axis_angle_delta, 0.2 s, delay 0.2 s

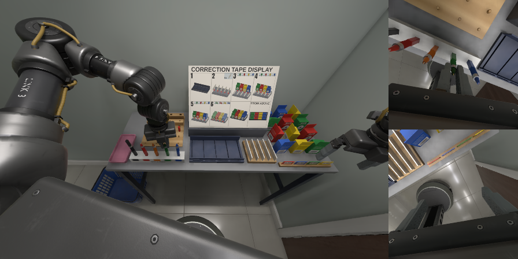R 445 -385 210, 0 0 -100, 0 -100 0, 110. L 395 230 123, 0 0 -100, 44 -90 0, 12. Camera 125 21 596, 63 18 -76, 27 -96 0

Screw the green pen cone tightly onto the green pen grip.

right position: 0.0 0.0 0.0
left position: -0.1 0.0 0.0; rotation: 0.00 0.00 -1.00 19.3; gripper: 2.7
